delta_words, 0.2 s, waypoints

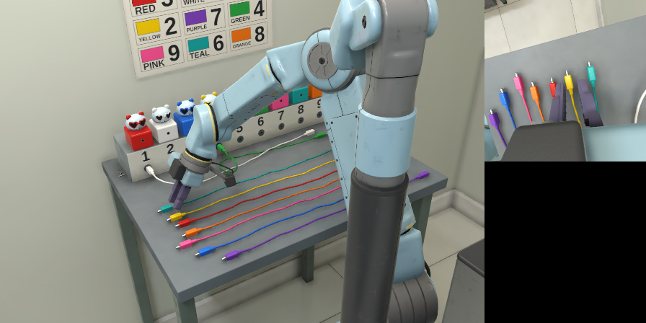R -175 620 852, -46 86 -23, -46 -1 89, 18. Base. Camera 666, -3 52 85, 100 5 0

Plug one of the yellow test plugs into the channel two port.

R down 10 near 2 ccw 1
